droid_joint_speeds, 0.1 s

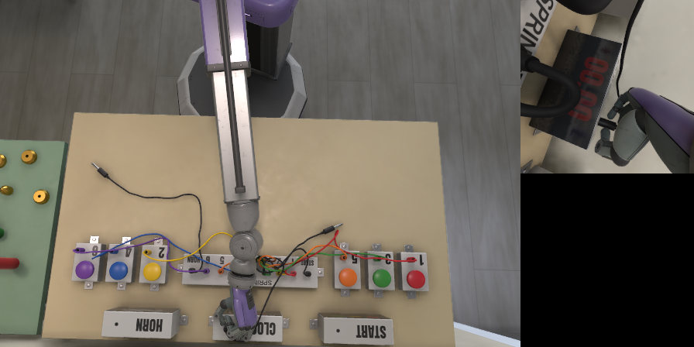R joints -28 74 262 -77 -14 10, 884 365 114, 81 -39 -44, 45 89 4, 4, tips 17 31 105, 18 64 105, 7 34 81, -9 30 73, -18 31 65. Torso joints 699. Base. Camera 711 386 1120, -21 -9 -97, -38 92 0

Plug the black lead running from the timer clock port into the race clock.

[-0.03, 0.02, -0.020, 0.05, -0.03, -0.04, 0.89, 0.003, 0.023, -0.011, 0.000, 0.000, 0.000, 0.000, 0.000, 0.000, -0.002, 0.004, 0.011, 0.000, 0.000, 0.000, 0.001, 0.000, 0.000, 0.00]
